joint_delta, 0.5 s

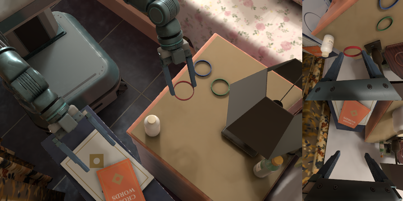R joints -7 3 27 0 -32 0, 678 -89 203, 84 11 -53, -12 99 0, 80. L joints 11 24 54 19 -58 -34, 657 223 139, 58 -17 -80, 29 96 0, 58. Torso joints 440. Camera 917 -79 1019, -30 21 -93, 64 77 -3

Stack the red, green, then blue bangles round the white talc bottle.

R500500500501500499500 L418506505532476439496
